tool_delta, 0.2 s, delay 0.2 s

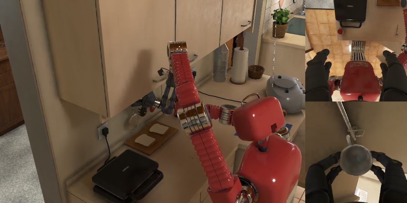R -151 889 1656, -91 -42 1, -42 91 -3, 64, tips 18 -40 146, 18 39 146, -18 38 146, -18 -39 146. L 83 745 1283, 0 100 0, 59 0 80, 126, tips 18 74 147, 18 -74 147, -18 -74 147, -18 74 147. Camera 1325, -1 50 87, 100 2 0

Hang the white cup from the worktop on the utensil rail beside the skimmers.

R507507523490500498485t500523495i500464490m500465490r500535490 L500500500
